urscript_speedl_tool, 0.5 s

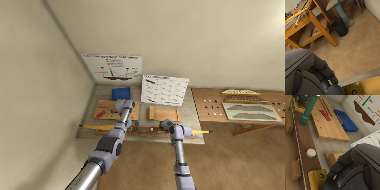R 174 855 211, 0 100 -1, -69 1 73, 31, tips 15 24 124, 23 70 125, 5 69 126, -11 40 66, -27 38 59. L -135 855 226, 1 100 1, -27 0 96, 32, tips 15 -23 124, 23 -70 125, 5 -70 125, -11 -40 66, -27 -38 59. Base. Head 0 58. Camera 968, 0 85 53, 100 0 0

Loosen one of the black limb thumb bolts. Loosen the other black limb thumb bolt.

speedl(in_tool([0.000, -0.001, 0.000, 0.00, -0.01, -1.17]), a=5) # right
rq_move(233) # right
set_thumb([0.009, 0.080, -0.036]) # right
set_index([-0.003, -0.042, -0.014]) # right
set_middle([0.000, -0.041, -0.018]) # right
set_ring([0.000, 0.000, -0.006]) # right
set_little([0.000, 0.000, -0.003]) # right
speedl(in_tool([0.001, 0.002, 0.000, 0.00, 0.01, -1.17]), a=5) # left
rq_move(231) # left
set_thumb([0.004, -0.058, -0.020]) # left
set_index([-0.003, 0.027, -0.008]) # left
set_middle([0.000, 0.027, -0.010]) # left
set_ring([0.000, 0.000, -0.006]) # left
set_little([0.000, 0.000, -0.006]) # left
set_base([0.000, 0.000, 0.000])
set_head([0.00, 0.00])
